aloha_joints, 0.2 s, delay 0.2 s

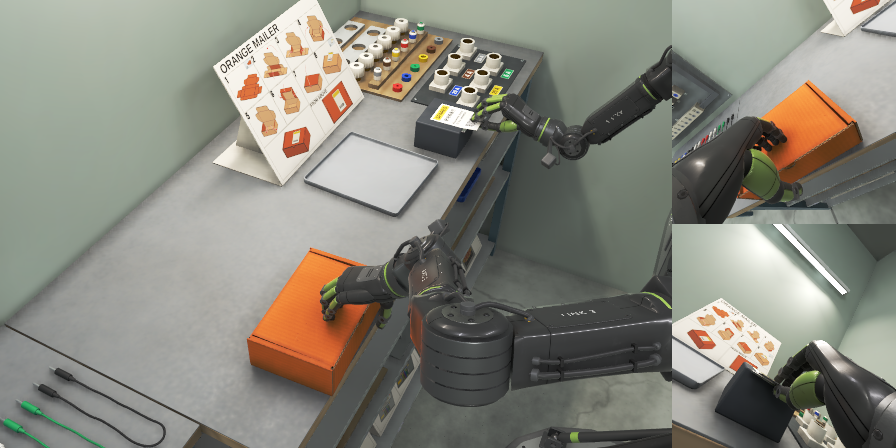R joints 65 76 -117 89 -77 -62 167, 523 -472 902, 88 -1 -47, 47 0 88, 0, tips 15 38 125, 21 53 126, 4 53 126, -13 52 122, -27 53 109. L joints 102 44 -124 114 40 -58 95, 512 183 902, 7 0 -100, -100 -5 -7, 67, tips 14 -7 125, 21 -87 125, 4 -92 125, -12 -87 122, -27 -89 109. Torso joints 425. Base. Camera 194 876 1797, 34 -66 -67, -89 -46 0
[1.777, 0.774, -2.158, 1.995, 0.706, -1.009, 1.655, 0.70, 0.014, -0.007, 0.125, 0.021, -0.087, 0.125, 0.004, -0.092, 0.125, -0.012, -0.087, 0.122, -0.027, -0.089, 0.109, 1.128, 1.319, -2.040, 1.545, -1.339, -1.091, 2.909, 0.00, 0.015, 0.038, 0.125, 0.021, 0.053, 0.126, 0.004, 0.053, 0.126, -0.013, 0.052, 0.122, -0.027, 0.053, 0.109, 0.425, 0.000, 0.000, 0.000]

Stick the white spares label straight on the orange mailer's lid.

[1.829, 0.825, -2.163, 2.001, 0.760, -0.960, 1.551, 0.66, 0.015, -0.008, 0.125, 0.021, -0.086, 0.125, 0.004, -0.086, 0.125, -0.012, -0.086, 0.122, -0.027, -0.088, 0.109, 1.156, 1.353, -2.022, 1.580, -1.343, -1.047, 2.896, 0.00, 0.017, 0.055, 0.117, 0.021, 0.045, 0.122, 0.005, 0.047, 0.123, -0.013, 0.049, 0.121, -0.027, 0.050, 0.109, 0.424, 0.000, 0.000, 0.000]
